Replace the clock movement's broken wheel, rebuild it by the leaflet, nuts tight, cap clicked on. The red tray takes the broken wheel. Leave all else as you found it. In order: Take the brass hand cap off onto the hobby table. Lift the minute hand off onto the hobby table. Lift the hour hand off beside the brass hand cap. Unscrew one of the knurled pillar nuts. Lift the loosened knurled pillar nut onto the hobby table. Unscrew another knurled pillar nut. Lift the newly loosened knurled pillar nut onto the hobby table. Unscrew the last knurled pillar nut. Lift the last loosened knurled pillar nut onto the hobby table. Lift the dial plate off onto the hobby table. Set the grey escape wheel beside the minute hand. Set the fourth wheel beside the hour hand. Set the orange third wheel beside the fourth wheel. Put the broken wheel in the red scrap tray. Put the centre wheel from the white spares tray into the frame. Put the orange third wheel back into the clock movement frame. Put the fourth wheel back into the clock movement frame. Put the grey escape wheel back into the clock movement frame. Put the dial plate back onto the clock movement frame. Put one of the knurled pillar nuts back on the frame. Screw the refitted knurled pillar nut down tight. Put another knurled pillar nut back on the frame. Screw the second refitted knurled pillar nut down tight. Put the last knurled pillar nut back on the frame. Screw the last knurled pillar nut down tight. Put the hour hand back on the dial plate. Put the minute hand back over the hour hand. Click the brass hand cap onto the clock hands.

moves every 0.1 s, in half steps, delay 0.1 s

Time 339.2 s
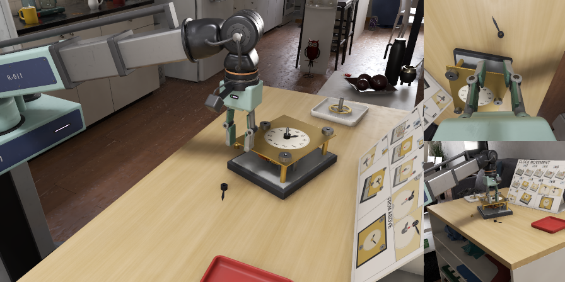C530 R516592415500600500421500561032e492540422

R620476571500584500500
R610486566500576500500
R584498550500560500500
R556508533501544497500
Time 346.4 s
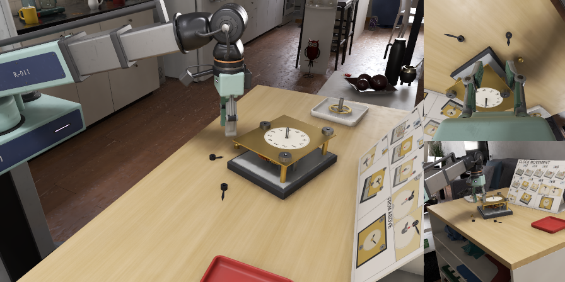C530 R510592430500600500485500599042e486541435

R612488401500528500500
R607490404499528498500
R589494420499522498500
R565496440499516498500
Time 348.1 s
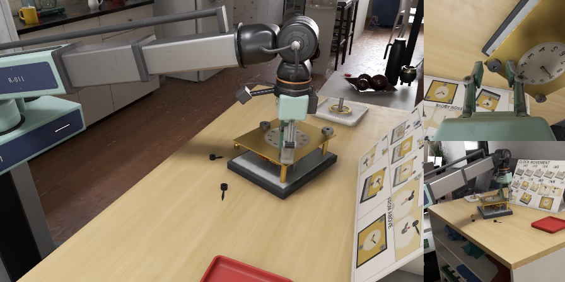C530 R537595406500600500508500600042e513542414

hold
R500502500
R500500500500500500460
R500500500500500500460
R500500500500500500460
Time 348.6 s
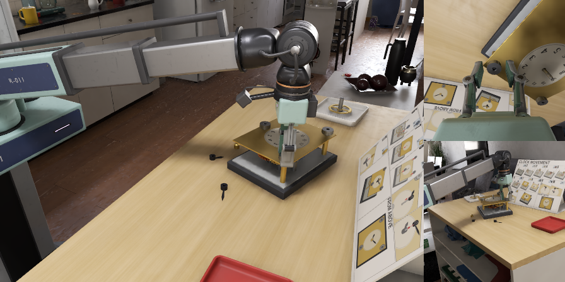C530 R537597406500600500508500600042e513544414

R500500500500500500467
hold
hold
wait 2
R500500500502450499500
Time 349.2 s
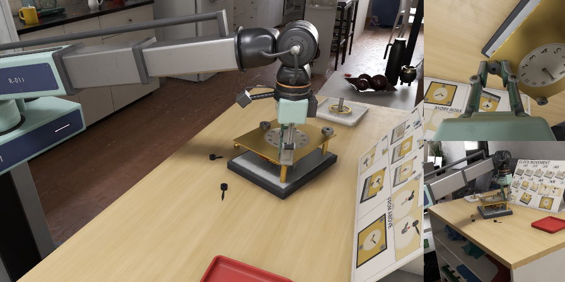C530 R537597406500600500508500600025e513544414

R500500500502400499500
R500500500502360499500
R500500500502346499500
R500500500500340500500
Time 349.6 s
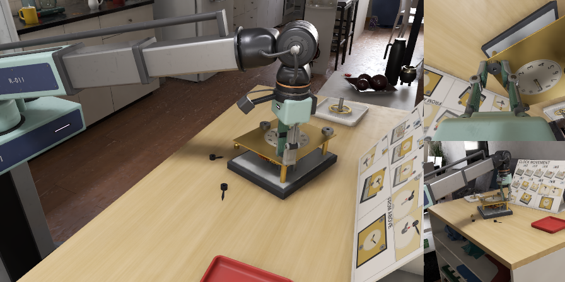C530 R537597406500600500478500598025e513544414

R500500500500338500500
R500500500500336500500
R500500500500336500500
R502500499500338500500
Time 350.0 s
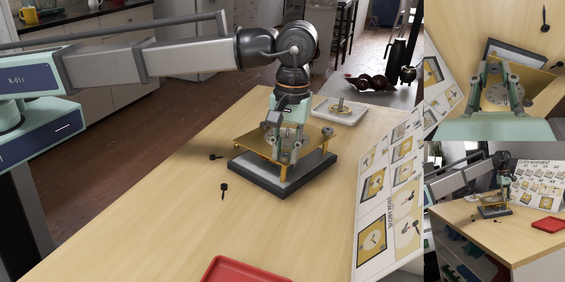C530 R537597406500600500406500535025e513544414

R502500499500338500500
R502500499500338500500
R502500499500336500500
R502500499500336500500
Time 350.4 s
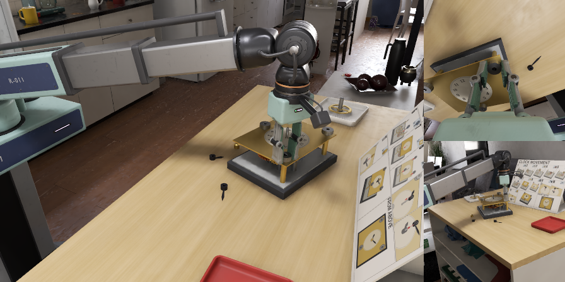C530 R536597406500600500414500449025e513544414

R502500499500336500500
R502500499500338500500
R502500499500338500500
R502500499500338500500
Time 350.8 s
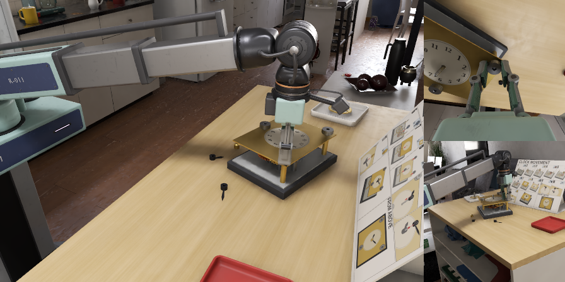C530 R536597406500600500487500401025e513544413

R503500501500336500500
R503500501500336500500
R503500501500336500500
R503500501500338500500
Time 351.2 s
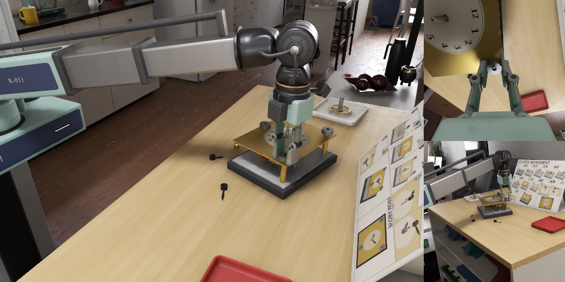C530 R536596406500600500570500428025e513544413

R503500501500338500500
R501500502500336500500
R501500502500336500500
R501500502500336500500
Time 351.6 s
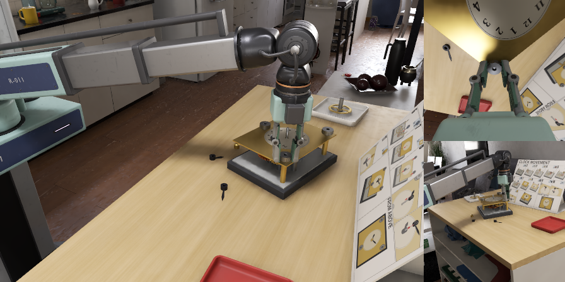C530 R537596406500600500600500510025e513544414

R501500502500346500510
R500500500500388500509
R500500500500436500500
hold
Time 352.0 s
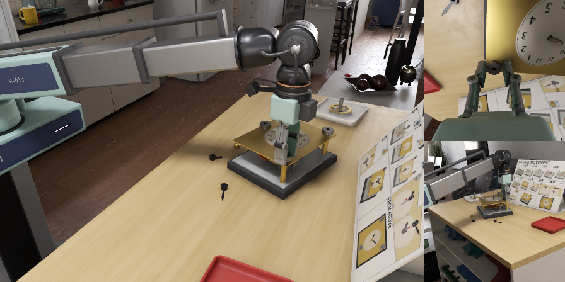C530 R537596407500600500560500580035e513544414

hold
hold
hold
hold
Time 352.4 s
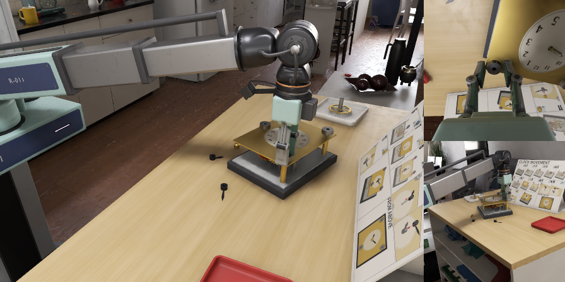C530 R537596406500600500550500587034e513544414

R500500500500550500500
R500500500500600500500
R500500500500638500500
R500500500500654500500
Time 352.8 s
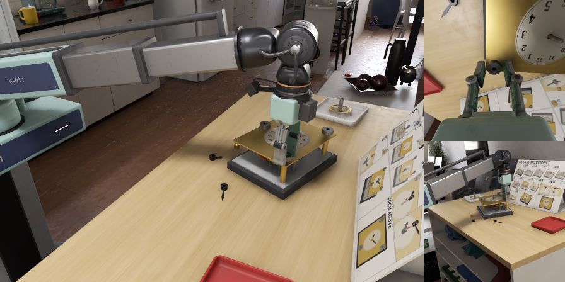C530 R537596406500600500574500567034e513544414

R500500500500660500500
R500500500500662500500
R500500500500662500500
R500500500500662500500
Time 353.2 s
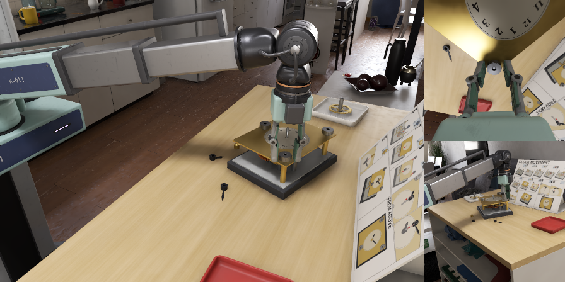C530 R537596406500600500599500486034e513544414

R500500500500662500500
R500500500500662500500
R500500500500662500500
R500500500500664500500
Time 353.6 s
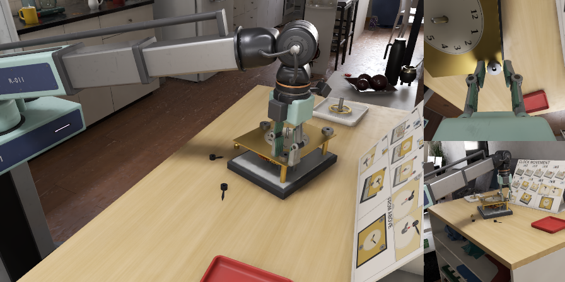C530 R537596406500600500551500414034e513544414

R500500500500664500500
R500500500500664500500
R500500500500662500500
R500500500500662500500
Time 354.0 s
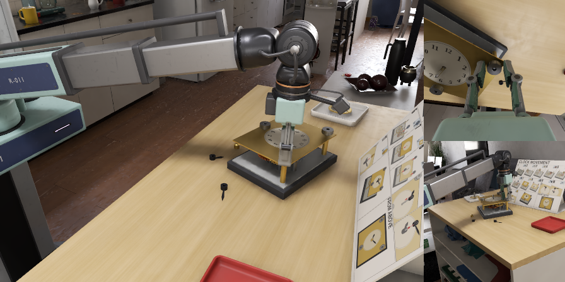C530 R537596406500600500464500407034e513544414

R500500500500662500500
R500500500500662500500
R500500500500662500500
R500500500500662500500
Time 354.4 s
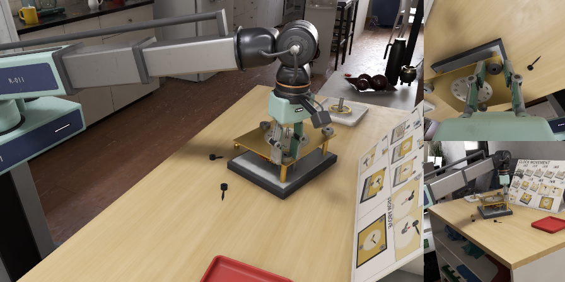C530 R537596406500600500405500469034e513544414

R500500500500664500500
R500500500500664500500
R500500500500664500500
R500500500500654500466
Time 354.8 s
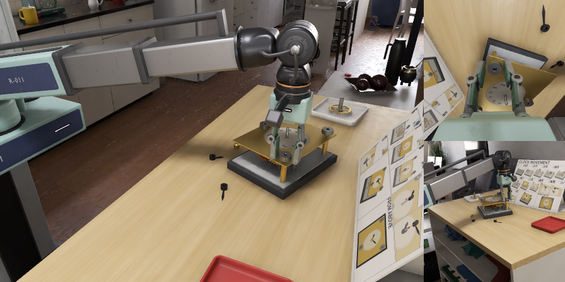C530 R537596406500600500417500556034e513544414

R500500500500612500500
R500500500500564500500
hold
hold
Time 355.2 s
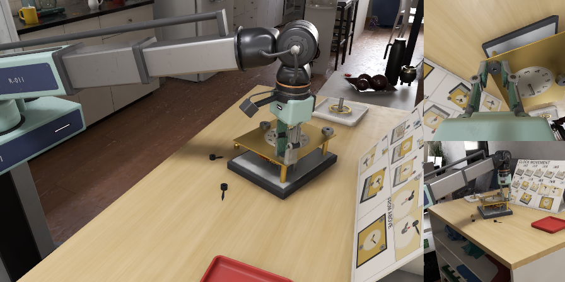C530 R537596406500600500460500592024e513544414

hold
R500500500500492500500
R500500500500450500500
R500500500500402500500
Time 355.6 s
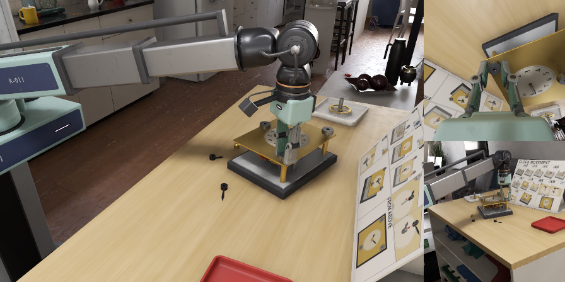C530 R537596406500600500463500593023e513544414

R500500500500364500500
R500500500500348500500
R500500500500342500500
R500500500500338500500
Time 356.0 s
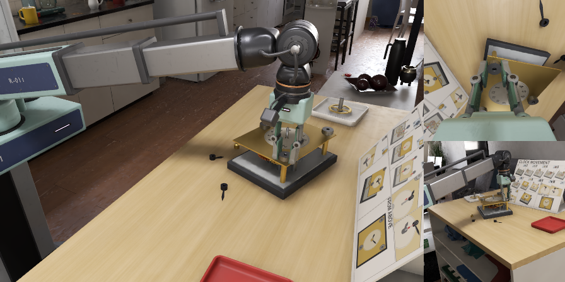C530 R537596406500600500411500545023e513544414

R500500500500338500500
R502500499500336500500
R502500499500338500500
R502500499500338500500
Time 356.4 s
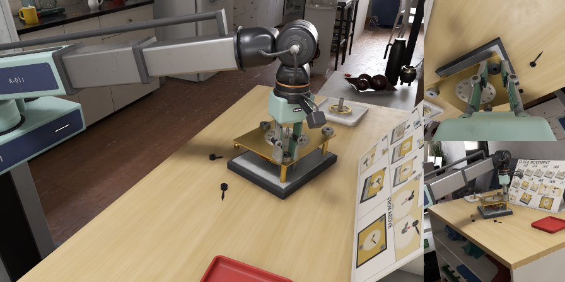C530 R537596406500600500409500458023e513544414

R502500499500338500500
R502500499500336500500
R502500499500336500500
R502500499500336500500
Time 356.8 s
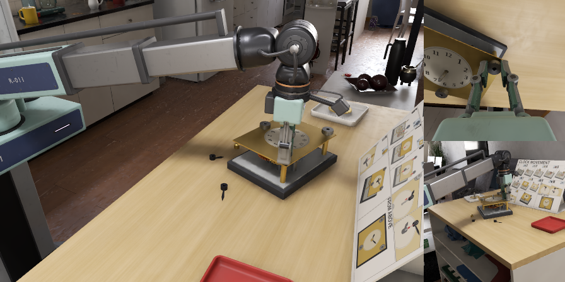C530 R536596406500600500476500403023e513544414

R502500499500338500500
R502500499500338500500
R502500499500338500500
R502500499500336500500
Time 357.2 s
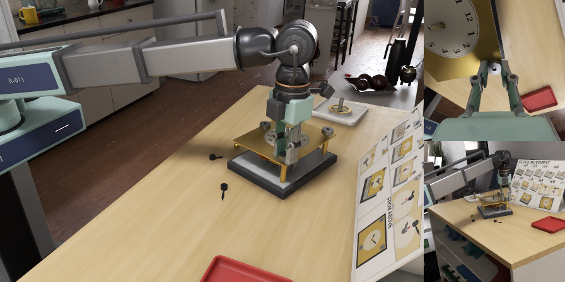C530 R536596406500600500561500421023e513544414

R503500501500336500500
R503500501500336500500
R501500502500338500500
R500500500500338500500
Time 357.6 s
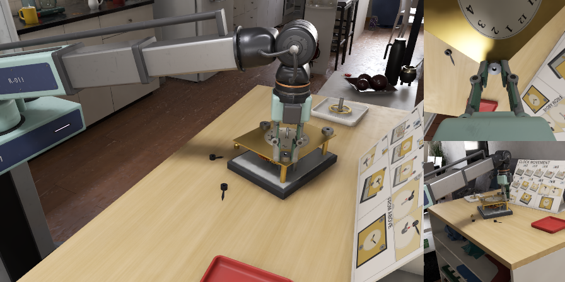C530 R537596406500600500600500499023e513544413

R500500500500338500500
R500500500500346500511
R500500500500386500500
hold
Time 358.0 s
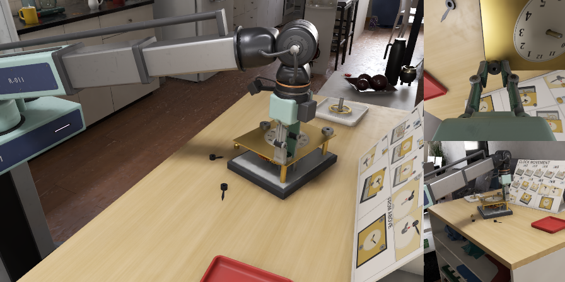C530 R537596406500600500565500576031e513544413

R500500500500472500500
hold
hold
hold
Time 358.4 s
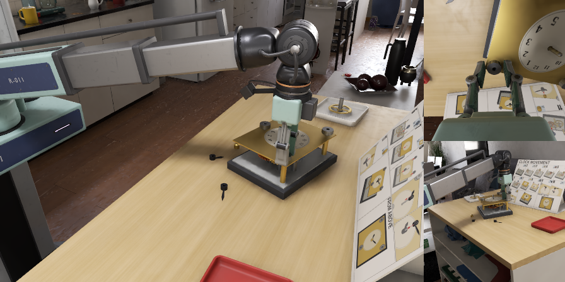C530 R537596406500600500550500587034e513544413

hold
R500500500500550500500
R500500500500600500500
R500500500500640500500
R500500500500654500500
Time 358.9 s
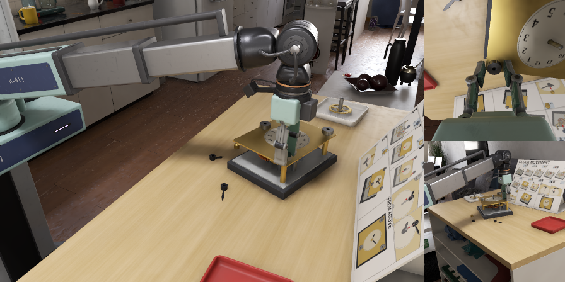C530 R537596406500600500560500580034e513544413

R500500500500660500500
R500500500500662500500
R500500500500662500500
R500500500500662500500
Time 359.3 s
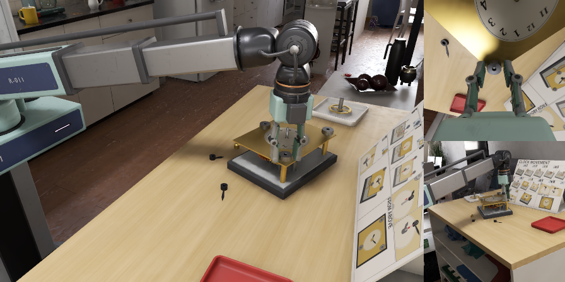C530 R537596406500600500600500498034e513544413

R500500500500662500500
R500500500501664502500
R500500500501664502500
R500500500500664500500
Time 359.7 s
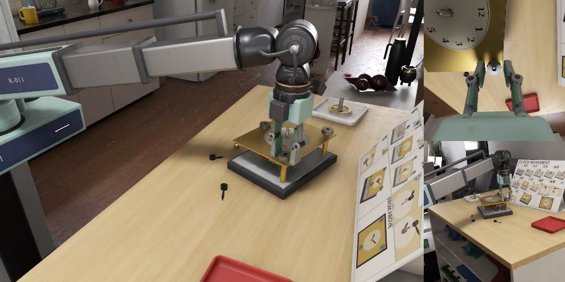C530 R537596406500600500561500421034e513544414

R500500500500662500500
R500500500500662500500
R500500500500662500500
R500500500500662500500
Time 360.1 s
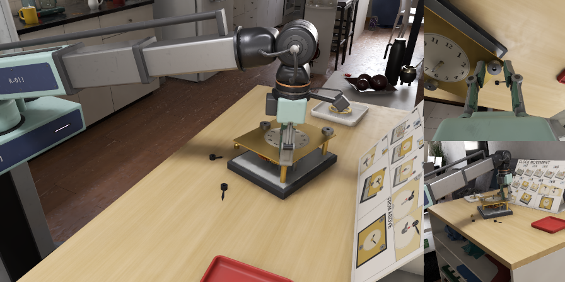C530 R537596406500600500486500401034e513544414

R500500500500662500500
R500500500500664500500
R500500500500664500500
R500500500500664500500
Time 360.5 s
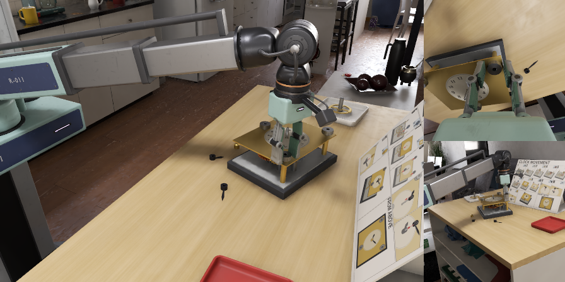C530 R537596406500600500409500459034e513544414

R500500500500662500500
R500500500500654500466
R500500500500612500500
R500500500500564500500
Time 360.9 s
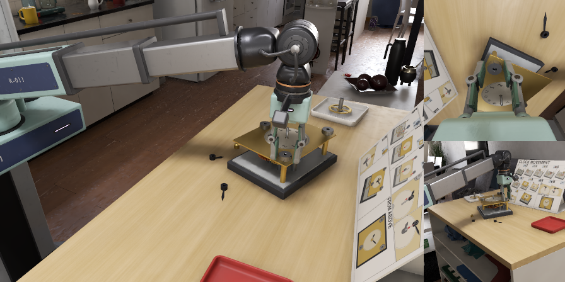C530 R537596406500600500407500535034e513544414

hold
hold
hold
R500500500500492500500
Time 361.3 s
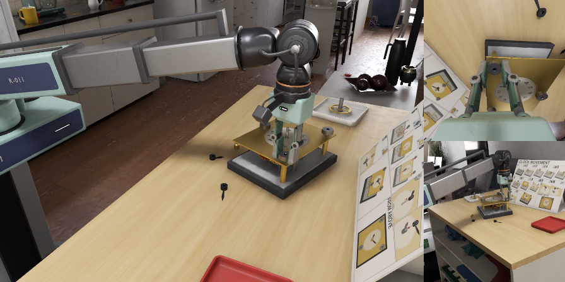C530 R537596406500600500427500568024e513544414

R500500500500450500500
R500500500500402500500
R500500500500366500500
R500500500500348500500
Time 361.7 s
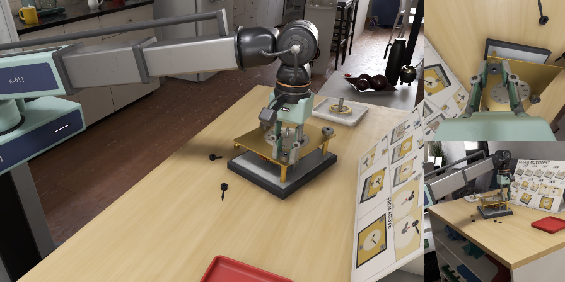C530 R537596406500600500418500558024e513544414

R500500500500342500500
R500500500502338499500
R500500500502338499500
R500500500502336499500
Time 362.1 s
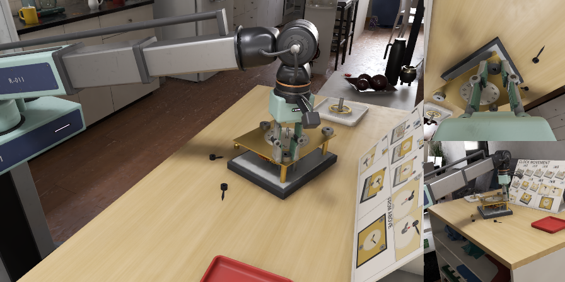C530 R537596406500600500405500469024e513544414

R500500500500336500500
R500500500500336500500
R500500500500338500500
R500500500500338500500
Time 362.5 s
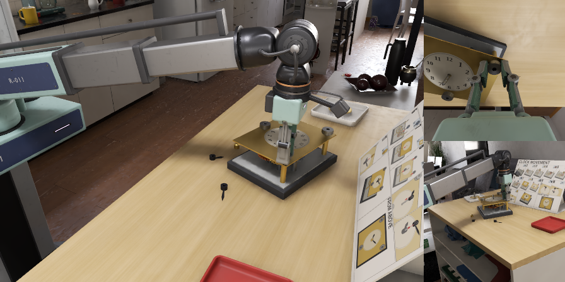C530 R537596406500600500466500406024e513544414

R500500500500338500500
R500500500500338500500
R502500499500336500500
R502500499500336500500
